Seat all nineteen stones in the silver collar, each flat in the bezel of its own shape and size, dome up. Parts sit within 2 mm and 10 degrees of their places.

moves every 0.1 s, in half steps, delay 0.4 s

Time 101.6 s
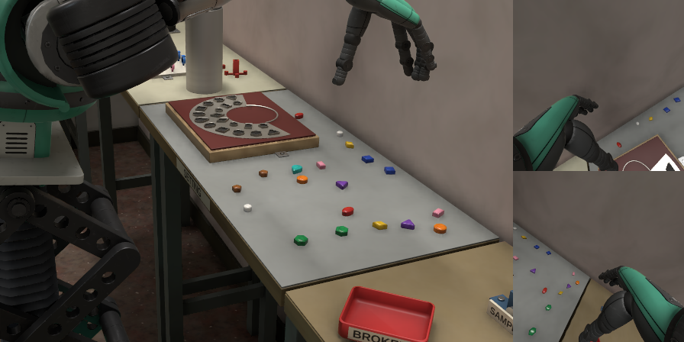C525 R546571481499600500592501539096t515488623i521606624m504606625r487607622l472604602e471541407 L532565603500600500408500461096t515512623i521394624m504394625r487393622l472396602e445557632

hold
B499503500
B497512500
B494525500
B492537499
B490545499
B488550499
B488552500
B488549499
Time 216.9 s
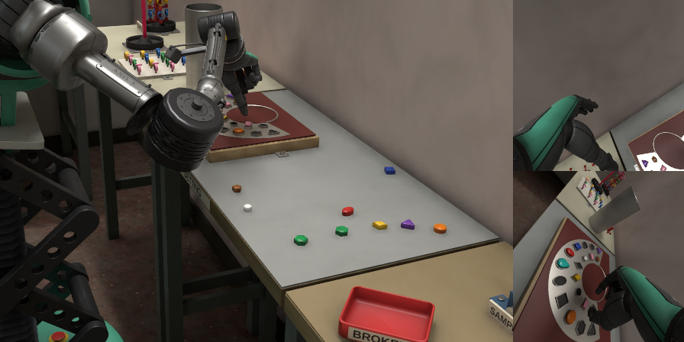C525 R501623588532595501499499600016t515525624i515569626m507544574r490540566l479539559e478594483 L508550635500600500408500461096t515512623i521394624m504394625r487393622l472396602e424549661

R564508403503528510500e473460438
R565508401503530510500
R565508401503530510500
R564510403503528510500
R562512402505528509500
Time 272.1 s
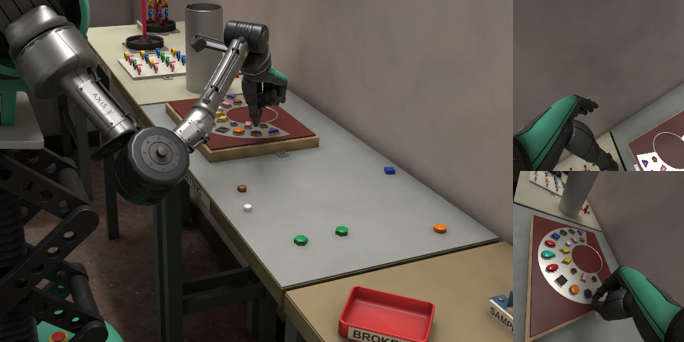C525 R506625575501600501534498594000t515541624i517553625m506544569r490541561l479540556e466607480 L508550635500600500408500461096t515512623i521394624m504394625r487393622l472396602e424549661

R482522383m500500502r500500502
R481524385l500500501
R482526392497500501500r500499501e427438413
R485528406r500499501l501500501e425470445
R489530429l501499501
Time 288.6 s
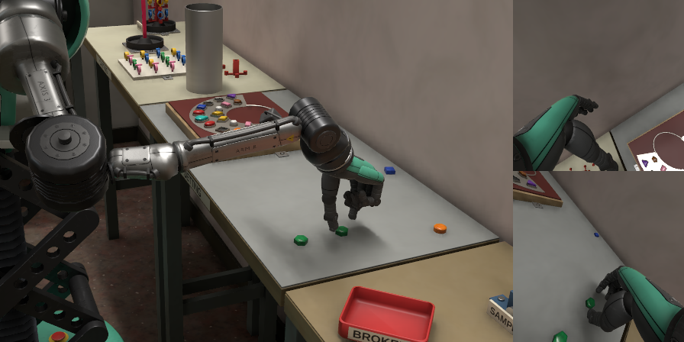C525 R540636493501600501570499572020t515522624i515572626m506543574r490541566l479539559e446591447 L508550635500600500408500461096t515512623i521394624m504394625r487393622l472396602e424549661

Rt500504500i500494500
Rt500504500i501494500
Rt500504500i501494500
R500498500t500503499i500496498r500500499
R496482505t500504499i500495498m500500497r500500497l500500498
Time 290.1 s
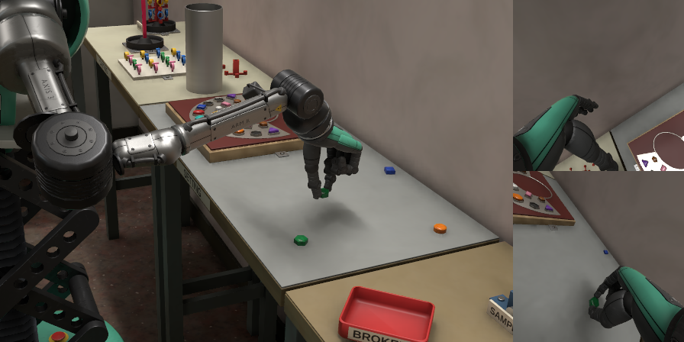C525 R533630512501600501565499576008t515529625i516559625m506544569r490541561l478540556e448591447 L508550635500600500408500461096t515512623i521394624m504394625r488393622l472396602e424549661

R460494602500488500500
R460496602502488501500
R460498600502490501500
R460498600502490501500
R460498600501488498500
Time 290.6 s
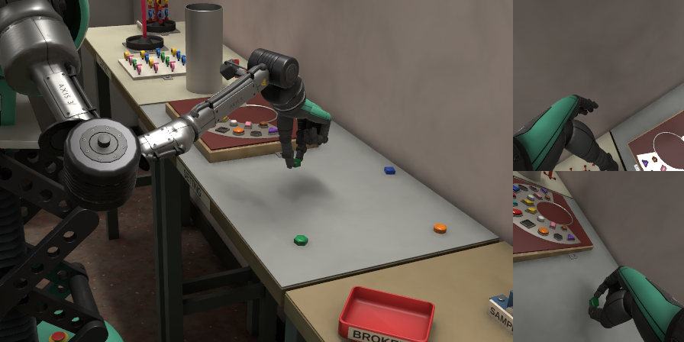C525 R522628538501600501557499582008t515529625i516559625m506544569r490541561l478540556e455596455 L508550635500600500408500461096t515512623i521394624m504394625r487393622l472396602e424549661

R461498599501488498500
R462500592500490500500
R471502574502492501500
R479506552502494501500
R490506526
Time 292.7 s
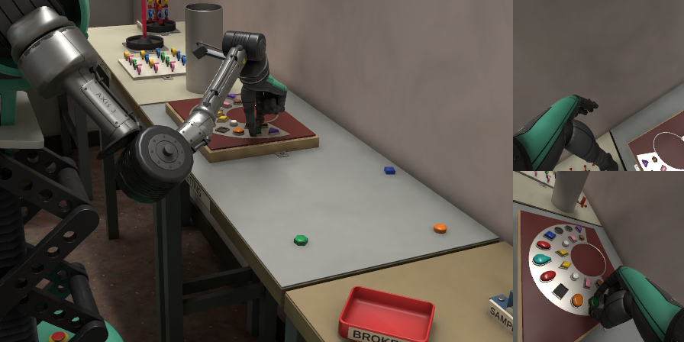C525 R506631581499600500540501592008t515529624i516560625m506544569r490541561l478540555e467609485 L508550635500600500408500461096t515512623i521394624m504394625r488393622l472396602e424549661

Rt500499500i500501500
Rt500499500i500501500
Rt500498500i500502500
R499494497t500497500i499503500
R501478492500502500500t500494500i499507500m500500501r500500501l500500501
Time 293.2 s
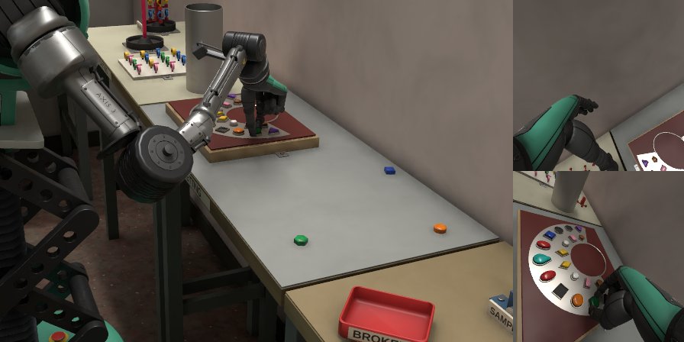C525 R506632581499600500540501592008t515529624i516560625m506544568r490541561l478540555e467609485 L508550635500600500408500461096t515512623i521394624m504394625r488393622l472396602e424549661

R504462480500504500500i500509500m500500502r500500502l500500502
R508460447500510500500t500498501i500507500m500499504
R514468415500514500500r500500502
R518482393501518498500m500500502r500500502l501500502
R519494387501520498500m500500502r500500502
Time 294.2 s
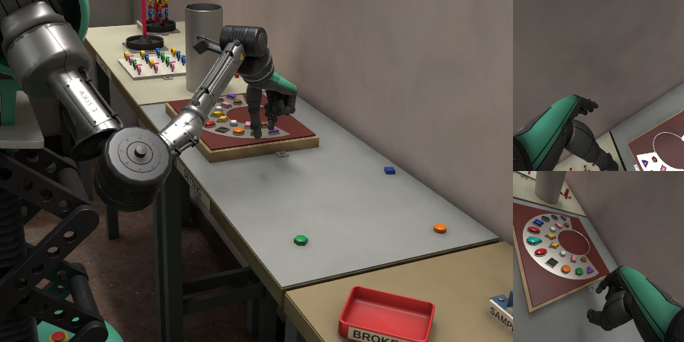C525 R510624557500600501554499584019t515523625i515571626m507543573r490541564l479540558e462603467 L508550635500600500408500461096t515512623i521394624m504394625r488393622l472396602e424549661

R520514390500518500500e435480457
R522516390500520500500
R522516388500520500500
R521520388498520499500
R521520388498520499500
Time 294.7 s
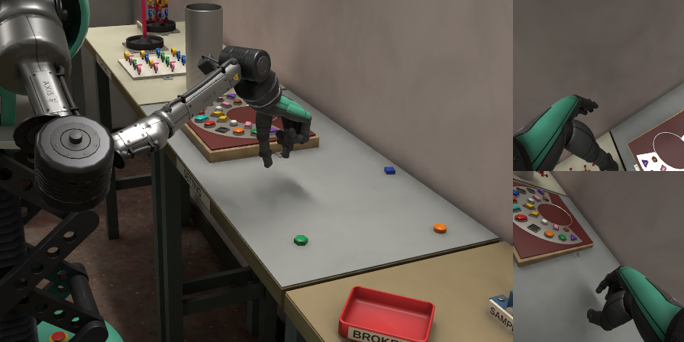C525 R515626528501600501567499574019t515523625i515571626m507543574r490540566l478539559e448592447 L508550635500600500408500461096t515512623i521394624m504394625r487393622l472396602e424549661

R519524391498520499500
R519526398500520500500
R514526420500516500500
R511522444499510502500
R505514472497504501500
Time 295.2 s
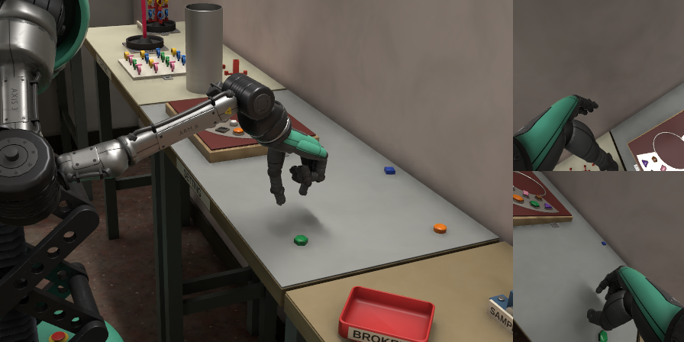C525 R521631500502600501579498561019t515523625i515571626m507543574r490540566l478539559e431595444 L508550635500600500408500461096t515512623i521394624m504394625r487393622l472396602e424549661

hold
hold
hold
hold
hold
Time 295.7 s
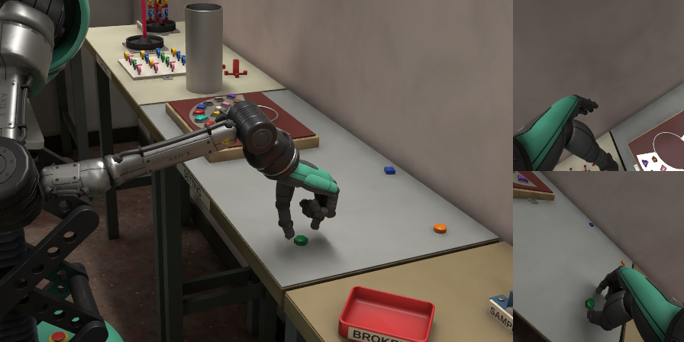C525 R523636485501600501585499553019t515523625i515571626m507543574r490540566l478539559e425598444 L508550635500600500408500461096t515512623i521394624m504394625r488393622l472396602e424549661

hold
R499510502t500507500i500494500
R499520502501502498500
R498522499t500507500i500494500
R498516499t500506500i500494500
Rt500506500i501494500
Rt500506500i501494500
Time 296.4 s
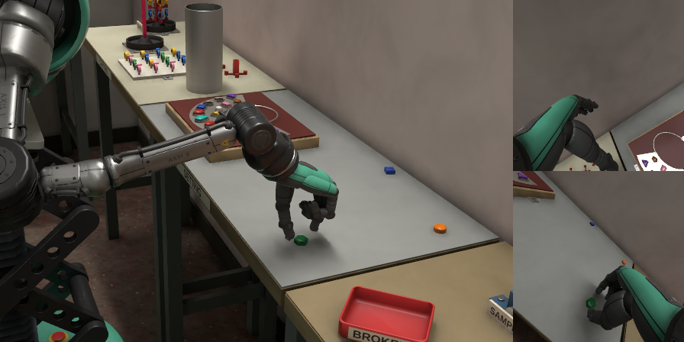C525 R523637485501600501585499553015t515526625i515568626m507543574r490540566l478539559e425599444 L508550635500600500408500461096t515512623i521394624m504394625r487393622l472396602e424549661

Rt500504499i500496499
Rt500506498i500494498m500500498r500500498l501500499
Rm500500497r500500497l501500497
Rt501506498i501496499m500500497
R499500502m500500497r500500497
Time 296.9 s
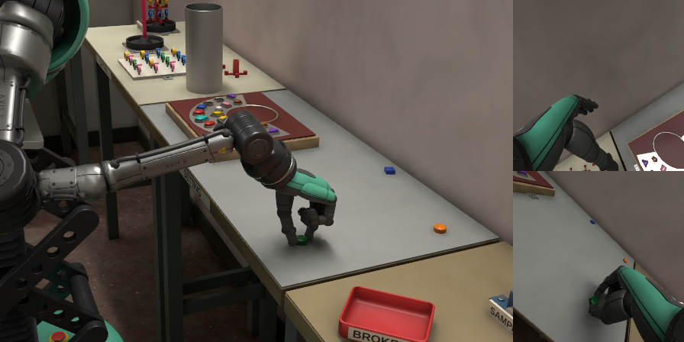C525 R523639485502600501585498552006t515531626i516562626m507543574r490540566l478539559e424600445 L507550635500600500408500461096t515512623i521394624m504394625r487393622l472396602e424549661

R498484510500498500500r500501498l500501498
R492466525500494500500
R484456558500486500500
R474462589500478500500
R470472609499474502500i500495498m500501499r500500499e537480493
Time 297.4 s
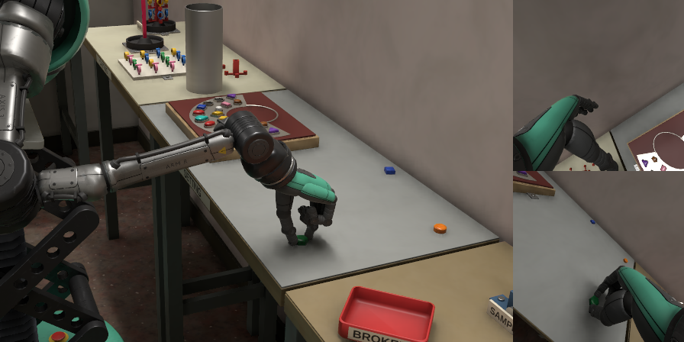C525 R523639485502600501585498552006t515531625i516561626m507543571r490540563l479539557e424600445 L507550635500600500408500461096t515512623i521394624m504394625r487393622l472396602e424549661

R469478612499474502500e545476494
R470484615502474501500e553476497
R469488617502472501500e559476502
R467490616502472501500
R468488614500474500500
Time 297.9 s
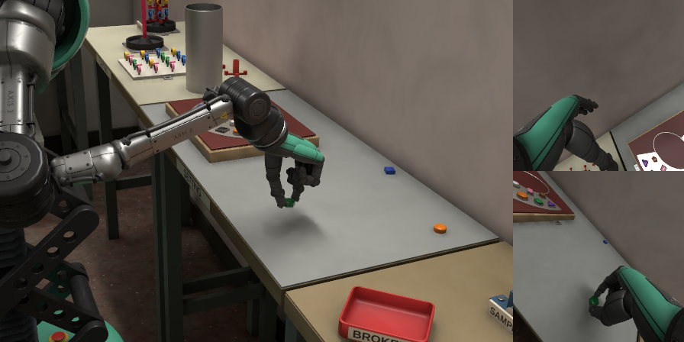C525 R518631504501600500576499565006t515532625i515562626m507544569r490541561l479540555e429597444 L508550635500600500408500461096t515512623i521394624m504394625r487393622l472396602e424549661

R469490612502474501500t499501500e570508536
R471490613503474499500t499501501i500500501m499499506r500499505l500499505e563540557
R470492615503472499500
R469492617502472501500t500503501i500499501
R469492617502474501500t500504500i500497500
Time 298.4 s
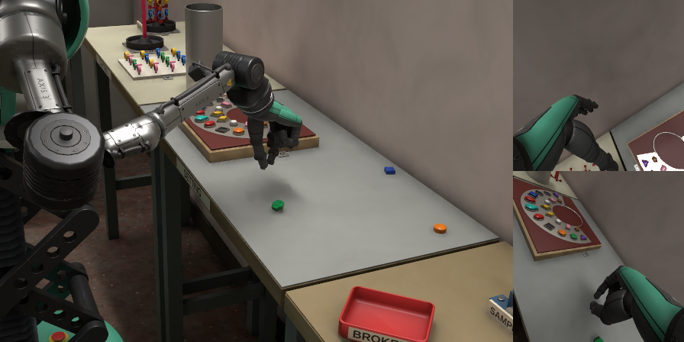C525 R510628533501600500558500581000t516537623i516557624m507544569r490541561l479540555e445590445 L508550635500600500408500461096t515512623i521394624m504394625r488393622l472396602e424549661

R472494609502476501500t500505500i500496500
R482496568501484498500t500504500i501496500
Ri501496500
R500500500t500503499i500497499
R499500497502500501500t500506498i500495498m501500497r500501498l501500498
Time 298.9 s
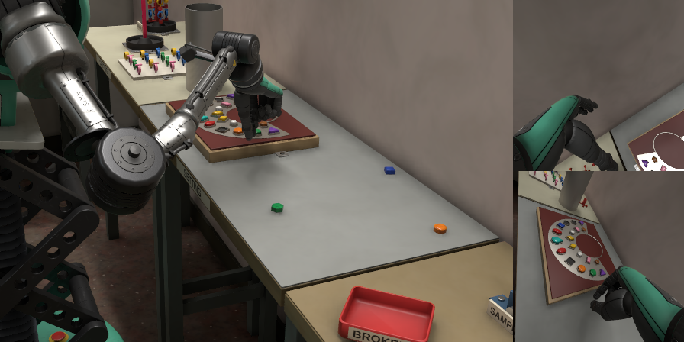C525 R502626563500600501538499593000t515540625i516556625m506543574r490540566l478539560e460602464 L508550635500600500408500461096t515512623i521394624m504394625r488393622l472396602e424549661

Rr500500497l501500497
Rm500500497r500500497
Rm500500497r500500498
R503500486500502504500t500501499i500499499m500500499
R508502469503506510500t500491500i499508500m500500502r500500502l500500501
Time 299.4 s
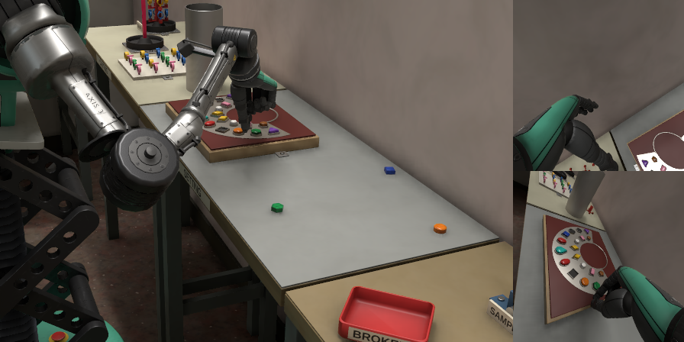C525 R500626569501600501533498594000t515542625i516554625m506543573r490540565l479539559e464605471 L508550635500600500408500461096t515512623i521394624m504394625r487393622l472396602e424549661

R518504445507510516500t500482500i499516500l500500502
R522506427509514521500t500482500i499516500
R527508416511516526500m500500502r500500502l500500502
R527510414511516526500
R528510412512516524500
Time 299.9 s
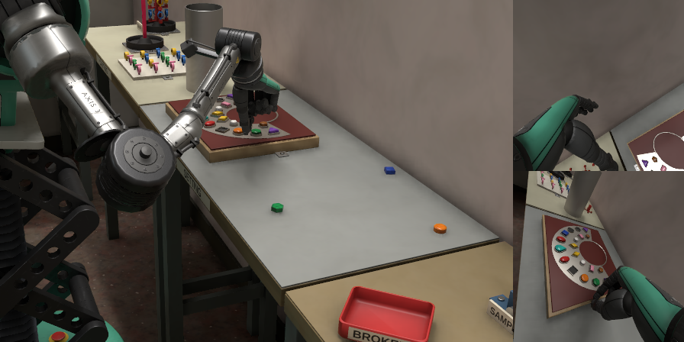C525 R501626565496600503535499594000t515538624i516557625m506543572r490540563l479539557e463604469 L508550635500600500408500461096t515512623i521394624m504394625r488393622l472396602e424549661

R526510411514516525500
R526512411514518525500
R526514411514518525500
R526516413515516523500
R526518413516516524500
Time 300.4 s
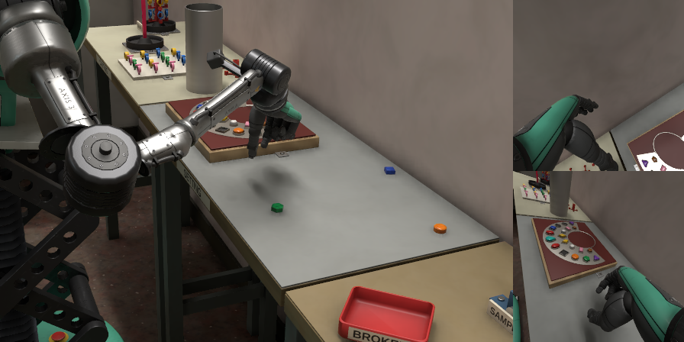C525 R507628546478597513547498588019t515523624i515571625m506543574r490540566l479539560e454598455 L508550635500600500408500461096t515512623i521394624m504394625r487393622l472396602e424549661

R524520413516516524500
R524520417515516521500
R520520433513512516500
R513520449510508513500
R507514472
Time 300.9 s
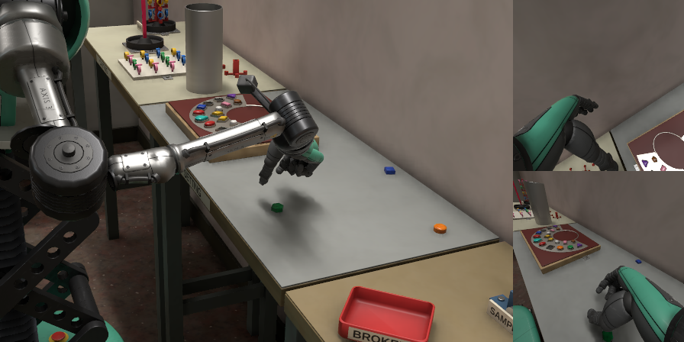C525 R513631524462587531560498580019t515523624i515571625m506543574r490540566l479539560e445596449 L508550635500600500408500461096t515512623i521394624m504394625r488393622l472396602e424549661

R502506490501502503500
R500500500
hold
hold
hold
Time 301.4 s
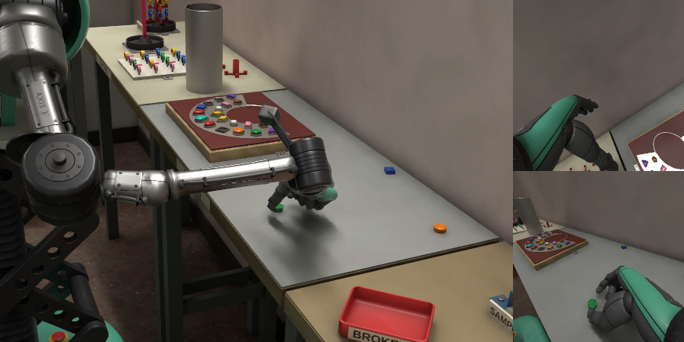C525 R517636509455577544568498573019t515523624i515571625m506543574r490540566l479539560e443599449 L508550635500600500408500461096t515512623i521394624m504394625r487393622l472396602e424549661

hold
R497506501
R497510503
R497512503
hold
R499502502
hold
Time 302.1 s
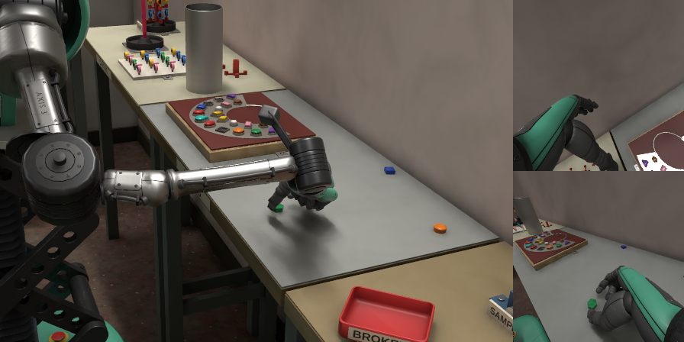C525 R517636509455578544568499573019t515523624i515571625m506543574r490540566l479539560e443599449 L508550635500600500408500461096t515512623i521394624m504394625r487393622l472396602e424549661

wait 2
R497506503t500505500i500496500
R493512506
R493512506t500505500
R497506501t500504500i500496500
R498504499t500504500i500496500
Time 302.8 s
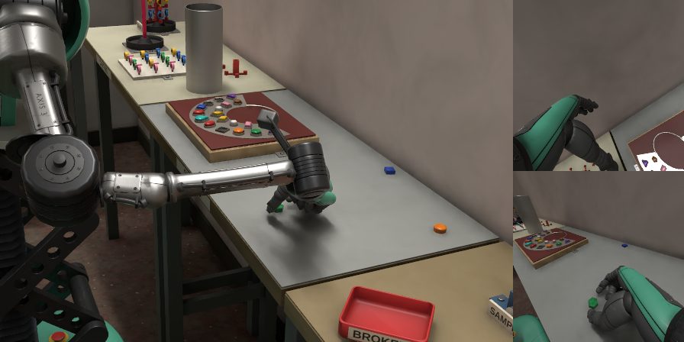C525 R516638510455578544568499573019t515523624i515571625m506543574r490540566l479539560e443599450 L508550635500600500408500461096t515512623i521394624m504394625r488393622l472396602e424549661

Rt499504500i500496500
Rt499504500i500496500
Rt499504500i500496500
R499502502498502499500t498505500i500496500
R499500502495502496500t498504499i500497499l500500499
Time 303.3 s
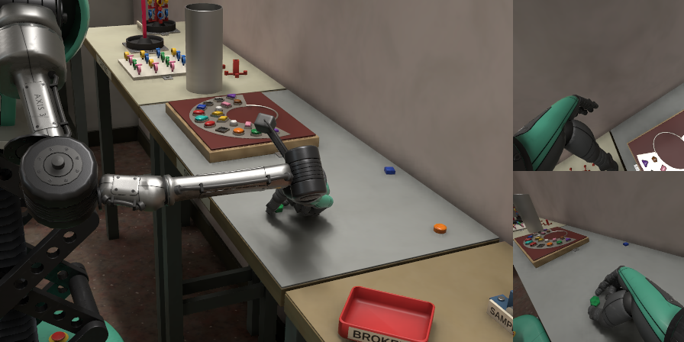C525 R515640511455578544568499573010t516529624i515565625m506543574r490540566l479539560e442600450 L507550635500600500408500461096t515512623i521394624m504394625r488393622l472396602e424549661

R499498502491500490500t499505498m500500497r500501498l500500498
R497494503485500483500t499507498i501494499r500500497l501500497
R496492505481502477500i501494499m500500497
R494490504477502476500m500500497r500500497l500501498
R494490504475502475500
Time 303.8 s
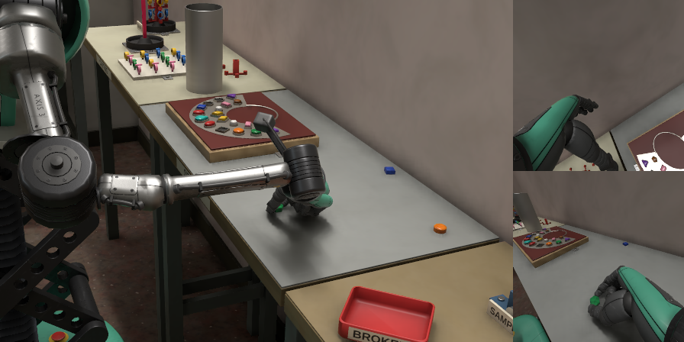C525 R515640511456579543569499572007t517531625i515562626m506543574r490540566l479539560e442600450 L508550635500600500408500461096t515512623i521394624m504394625r487393622l472396602e424549661

R496490505475502475500
R495494507477500476500
R493494506477500476500
R494494504477502476500
R494494504477502476500
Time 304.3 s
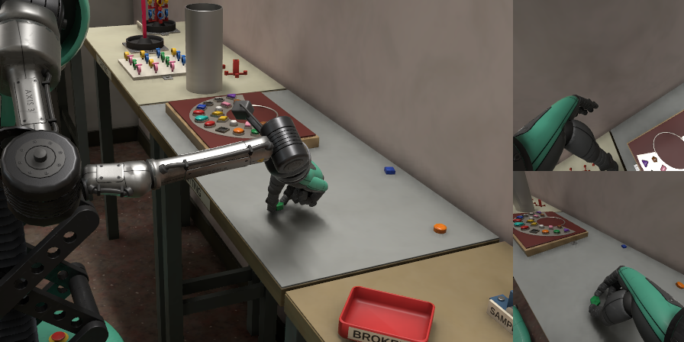C525 R515639511471591529569499572006t515532625i515562626m507544570r490540562l479540556e437596445 L508550635500600500408500461096t515512623i521394624m504394625r487393622l472396602e424549661

R494494504477502476500
R493496506475500475500
R496496505475500475500
R496496505475502475500
R494498504477502476500
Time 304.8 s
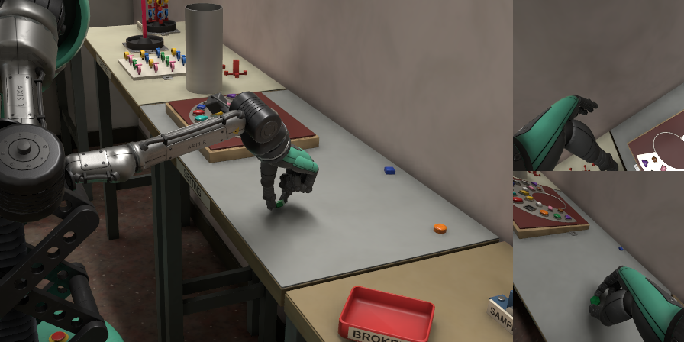C525 R515637511492599509570499571006t515532625i515562626m507544569r490540561l478540556e433593443 L508550635500600500408500461096t515512623i521394624m504394625r488393622l472396602e424549661

R493498506477502476500t502506499m500500499r499501499l500500499e499494497
R496498505476502478500e503496499
R496498505475502477500
R497500503475502475500
R494500504475500475500
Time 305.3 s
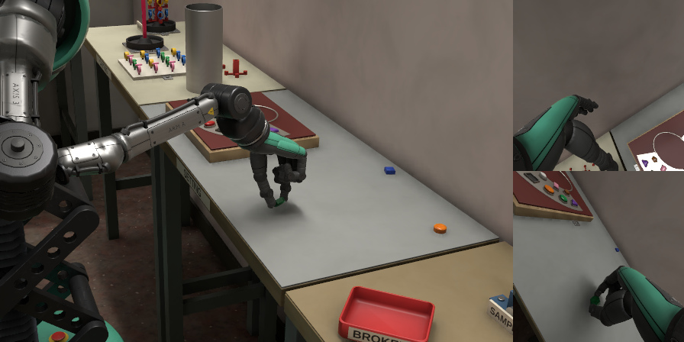C525 R514636512514598488570499571006t515532625i515562626m507544569r490540561l478540556e431592442 L508550635500600500408500461096t515512623i521394624m504394625r487393622l472396602e424549661

R495500502475502475500
R497500503475502475500
R497502503477502476500
R497502503476502478500
R497504503478502479500
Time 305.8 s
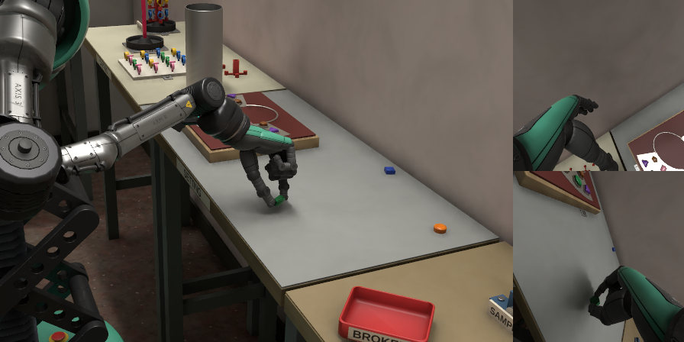C525 R514636512533589468571499570006t517532625i515562626m507544568r490541560l478540555e431593442 L508550635500600500408500461096t515512623i521394624m504394625r488393622l472396602e424549661

R499506502481500482500
R497508501485500488500
R498510499
R500514500
R500514500
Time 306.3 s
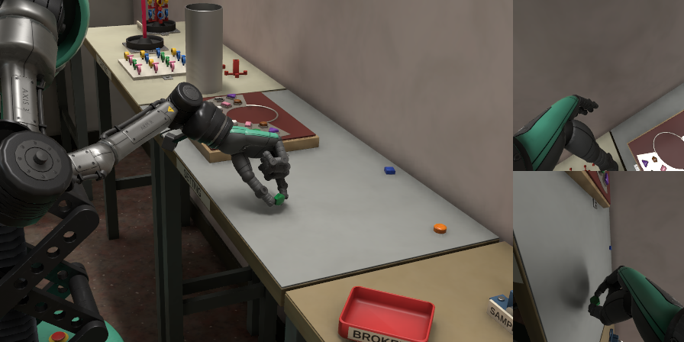C525 R514636512548574452572499570006t517532625i515562626m507544568r490541560l478540555e432597445 L508550635500600500408500461096t515512623i521394624m504394625r487393622l472396602e424549661

R500510500
R500506500
Re503498497
hold
hold
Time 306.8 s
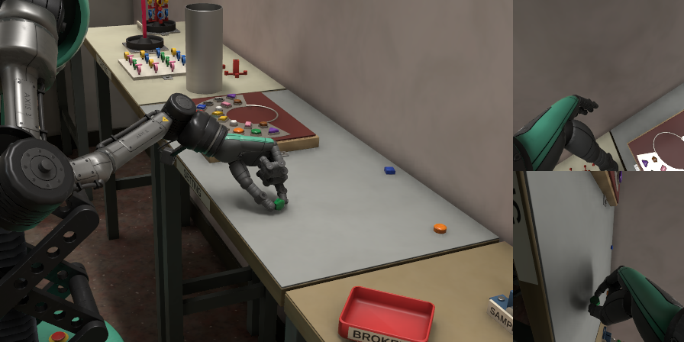C525 R514638512553566446572500570006t517532625i515562626m507544568r490541560l478540555e432599446 L508550635500600500408500461096t515512623i521394624m504394625r487393622l472396602e424549661

R500504500
R500506500
hold
R501506498500500500500
hold
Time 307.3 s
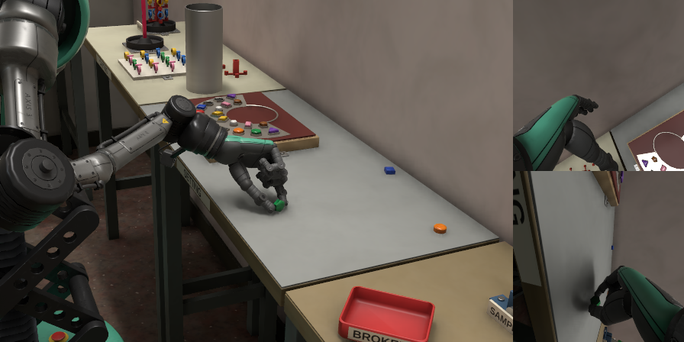C525 R514639512553566446572499570006t516532625i515562626m507544568r490541560l478540555e432599446 L507550635500600500408500461096t515512623i521394624m504394625r487393622l472396602e424549661

hold
R501502498t502504499i501495499
Rt500501500i500498500
R501502498t500499500i500501500
Rt500499500i500501500
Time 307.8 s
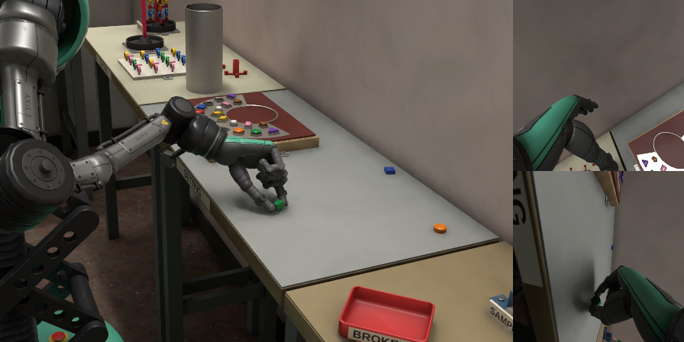C525 R514639512553565446572499570006t515532625i515562626m507544568r490541560l478540555e432600446 L507550635500600500408500461096t515512623i521394624m504394625r487393622l472396602e424549661

Rt500498500i500502500
Rt501497500i500502500
R500498500t500494500i499505500m500500501r500500501l500500501
R500496500t500493499i500506499m500500502r500500502l500500502
R500490500t500495499m500499503l501499503
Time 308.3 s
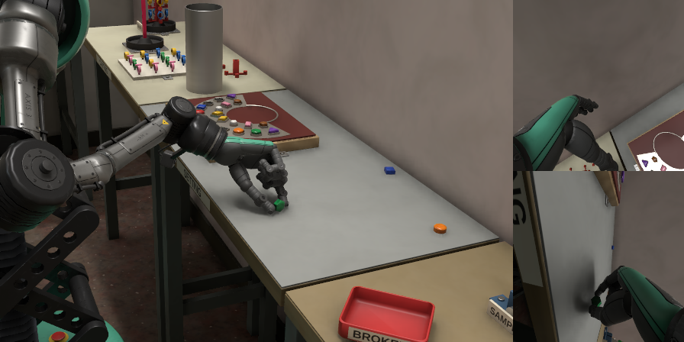C525 R514640512553566446572499570008t515531625i515564626m507544568r490541560l478540555e432599446 L508550635500600500408500461096t515512623i521394624m504394625r487393622l472396602e424549661

R498482499m500499503r500500502l501499503
R497470501m500500502r500500502
R499464502m500500502r500500502
R500474500r500500502l500500501
Ri500499500m500501502
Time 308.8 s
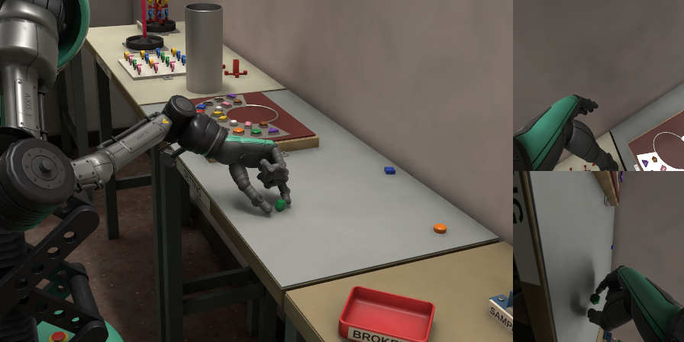C525 R514639512553566446572499570018t515524624i515570625m507543570r490541562l478540557e432599446 L508550635500600500408500461096t515512623i521394624m504394625r487393622l472396602e424549661

R500498500t500501500r500499501
Rr500499501
hold
hold
hold
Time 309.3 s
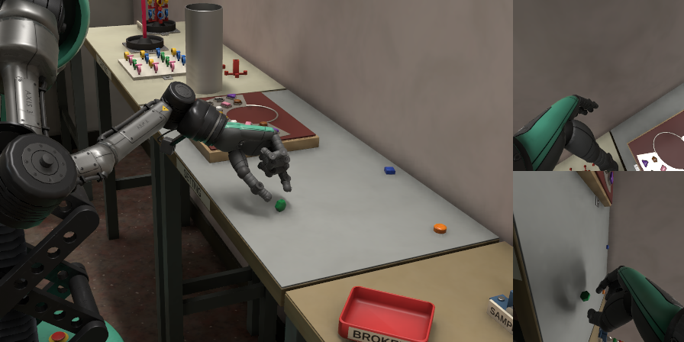C525 R514633512553566446572499570019t515523624i515570625m507543574r490541565l478539559e433597445 L508550635500600500408500461096t515512623i521394624m504394625r487393622l472396602e424549661

R501500498505500504500t500497500i500503500
R501498498510500508500
R503496497516500515500
R504496495520500521500e501476486
R507494494525498525500
R506494496525500525500
R506496496525500523500
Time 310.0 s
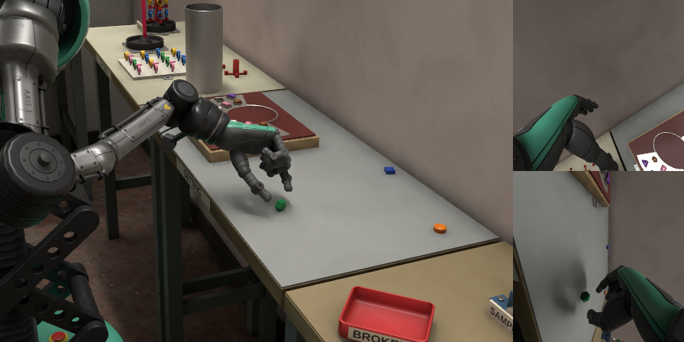C525 R514633512550570449572499569022t515521624i515572625m507544574r490540566l478539559e433597445 L508550635500600500408500461096t515512623i521394624m504394625r487393622l472396602e424549661

R507496494525500523500
R507496494525500523500
R507496494524500522500
R507498494524498522500
R507498494525498525500
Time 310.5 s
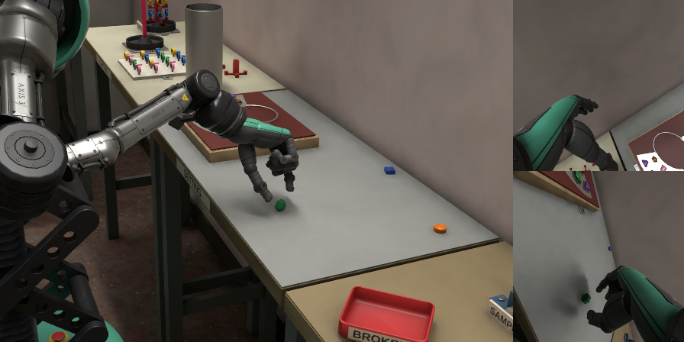C525 R515633512534588466572499569022t515521624i515573625m507544574r490540566l478539559e433592442 L508550635500600500408500461096t515512623i521394624m504394625r487393622l472396602e424549661

R507498494525500525500
R509496495525500523500
R507498494525500523500
R507498494525500525500
R507500494525500525500
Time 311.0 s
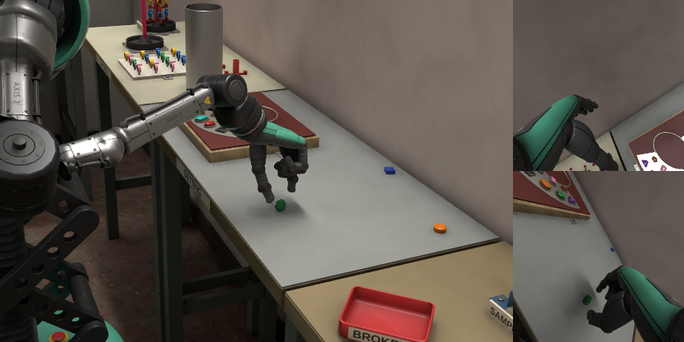C525 R516633511515598486572499570022t515521624i515573625m507544574r490540566l478539559e432592442 L508550635500600500408500461096t515512623i521394624m504394625r487393622l472396602e424549661

R509500493524500522500
R507500492524500522500
R507500494525500523500
R507500494525500525500
R507502494525500525500
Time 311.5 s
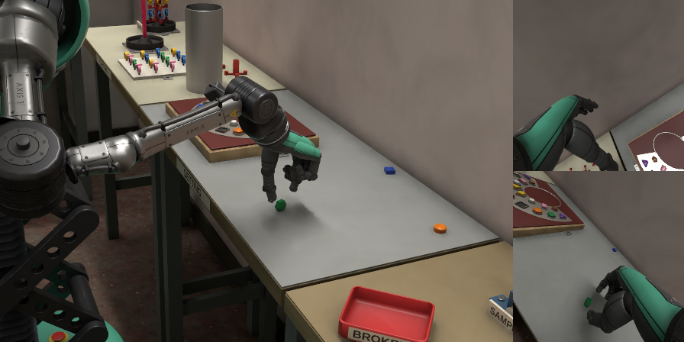C525 R517633510494600508572499569022t515521624i515573625m507544574r490540566l478539559e434592442 L508550635500600500408500461096t515512623i521394624m504394625r487393622l472396602e424549661

R507502492524498522500
R507502494524500522500e518506509
R507502494524500522500e520506510
R507504494524500522500
R506506496519500516500
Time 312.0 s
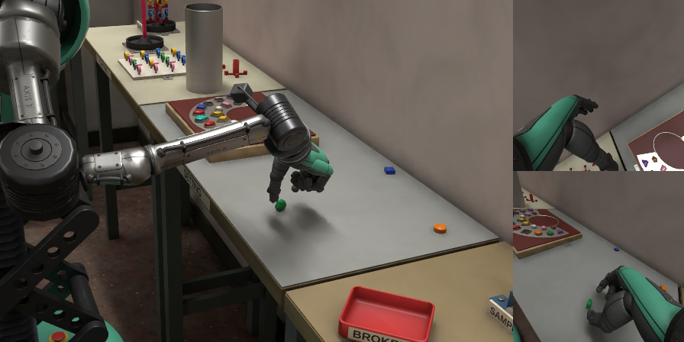C525 R518633510476593526572499569022t515521624i515573625m507544574r490540566l478539559e438594444 L508550635500600500408500461096t515512623i521394624m504394625r487393622l472396602e424549661

R503508497513500511500
R501506498506500507500
hold
hold
hold
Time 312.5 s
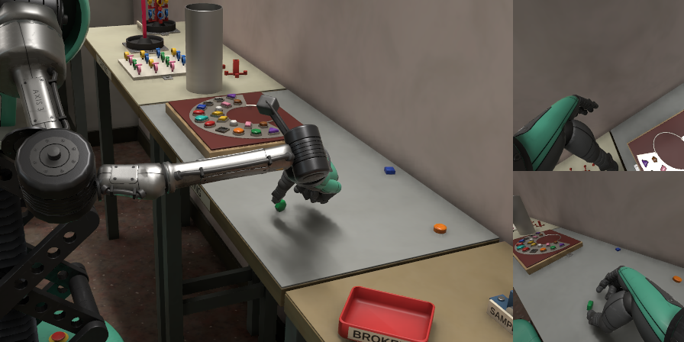C525 R519633509459579545572498569022t515521624i515573625m507544574r490540566l478539559e442596447 L508550635500600500408500461096t515512623i521394624m504394625r488393622l472396602e424549661

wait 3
R498514506500498500500
R496530509500496500500
R495534513500494500500
R494524510
R495512507500496500500
R497504503500498500500
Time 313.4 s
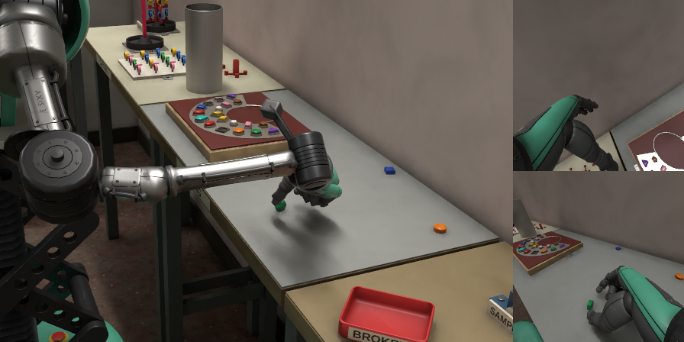C525 R519635509457578546572499569022t515521624i515573625m507544574r490540566l478539559e443597448 L508550635500600500408500461096t515512623i521394624m504394625r488393622l472396602e424549661

hold
hold
R497506503t499502500i500498500
R493512506t499504500i500496500
R493514506
